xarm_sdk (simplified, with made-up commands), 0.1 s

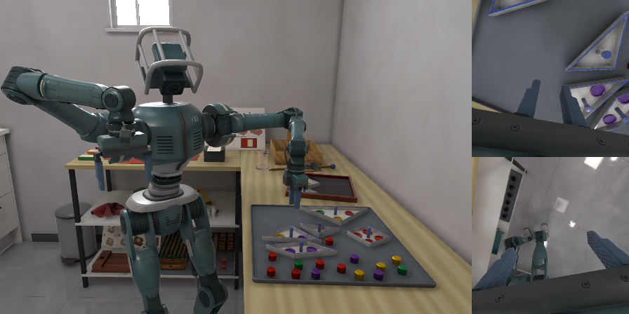R 382 -291 291, 0 0 -100, 0 -100 0, 110. L 406 314 90, 0 0 -100, 93 -36 0, 32. Base. Camera 1216 -552 583, -78 57 -26, 59 81 1
right.set_servo_cartesian([382.4, -290.9, 291.4, 180.0, 0.0, 0.0])
right.set_gripper_position(850)
left.set_servo_cartesian([405.9, 313.6, 90.0, -180.0, 0.1, 69.0])
left.set_gripper_position(248)
base.move(0.0, 0.0, 0.0)

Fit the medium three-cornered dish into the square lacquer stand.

right.set_servo_cartesian([382.5, -290.9, 291.4, 180.0, 0.0, 0.0])
left.set_servo_cartesian([442.5, 270.4, 86.9, -180.0, 0.1, 78.5])
base.move(0.0, -0.1, 0.0)
